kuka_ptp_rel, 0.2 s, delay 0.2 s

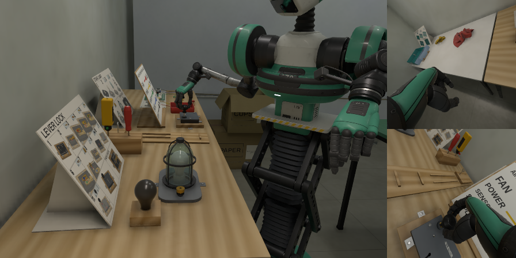R joints -47 9 99 88 85 -91 -74, -119 -634 106, -2 -1 -100, 97 -23 -2, 36, tips 15 19 124, 24 69 125, 7 70 125, -10 43 56, -22 41 51. L joints 57 75 -51 127 57 -74 50, 459 258 240, 0 0 -100, -100 0 0, 15, tips 15 -26 125, 15 -68 126, 6 -43 74, -10 -40 66, -21 -39 59. Torso joints 310. Base. Camera 1096 363 488, -76 -58 -31, -62 79 4

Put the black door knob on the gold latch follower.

R: PTP_REL {A1 0.25, A2 -0.06, A3 -0.30, A4 -0.36, A5 -0.23, A6 0.31, A7 -0.43}
R: GRIP(21.2)
L: GRIP(15.4)
